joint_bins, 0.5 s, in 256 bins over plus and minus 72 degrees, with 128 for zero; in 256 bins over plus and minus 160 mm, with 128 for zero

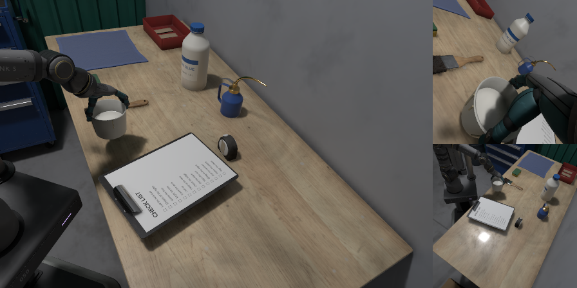R joints -45 -13 26 124 -4 31 15, 180 370 142, 0 0 -100, 50 86 0, 81, tips 13 -16 100, 18 96 100, 3 93 104. Torso joints 516. Camera 608 -216 717, -12 70 -70, 96 27 11

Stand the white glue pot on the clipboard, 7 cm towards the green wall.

128 128 127 128 129 128 127 255 128 128 128 128 128 128 128 128 128 128
